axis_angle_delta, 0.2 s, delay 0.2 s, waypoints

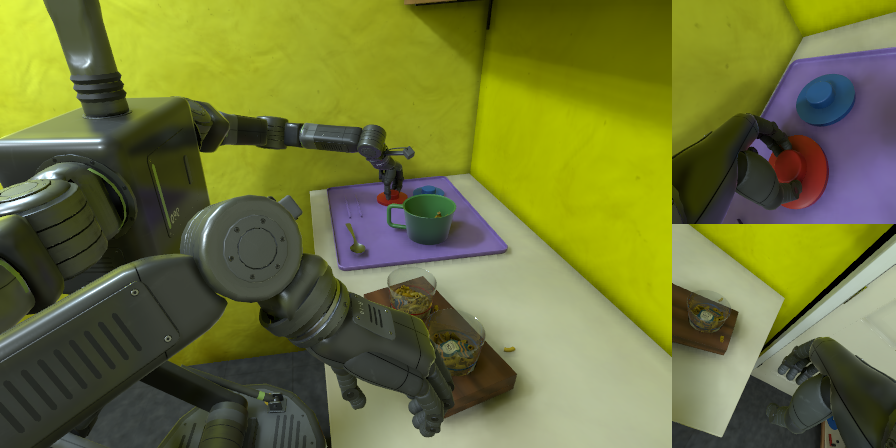R 392 -350 208, -1 0 -100, 100 0 -1, 40, tips 15 19 124, 21 75 125, 5 74 125, -12 74 122, -27 77 109. L 519 484 30, 0 0 -100, -53 -85 0, 38, tips 15 -18 124, 24 -72 125, 6 -71 125, -10 -40 64, -21 -39 58. Base. Camera 364 -582 541, -3 87 -50, 100 -1 -8

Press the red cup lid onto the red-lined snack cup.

right position: 0.0 0.0 0.0; gripper: 4.0; thumb: 0.0 -0.1 0.0; index: 0.0 0.0 0.0; little: 0.0 0.0 0.0
left position: 0.0 0.0 0.0; gripper: 2.3; thumb: 0.0 -0.6 -0.1; index: 0.0 0.1 0.0; middle: 0.0 0.4 -0.1; ring: 0.0 0.0 -0.4; little: 0.0 -0.1 -0.3
base: 0.0 0.0 0.0
